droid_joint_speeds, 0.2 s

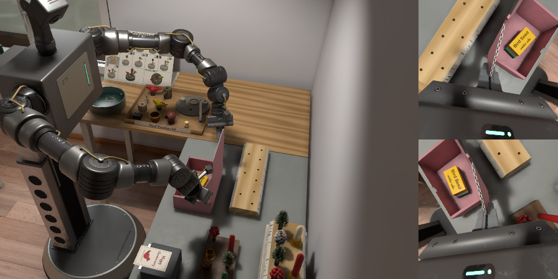R joints 88 29 -109 77 -41 11 -106, 650 -152 154, 19 46 -87, 93 -37 1, 2. L joints 83 31 -99 74 -49 10 -113, 653 169 153, 19 -46 -87, -93 -35 -1, 2. Torso joints 820. Base. Camera 845 -1036 1229, -15 74 -66, 98 22 2

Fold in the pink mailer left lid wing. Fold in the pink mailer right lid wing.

[-0.07, 0.15, 0.12, 0.66, 0.02, -0.95, 1.13, 1.00, -0.13, 0.13, 0.22, 0.66, -0.03, -0.93, 1.14, 1.00, 0.002, 0.000, 0.000, 0.00]
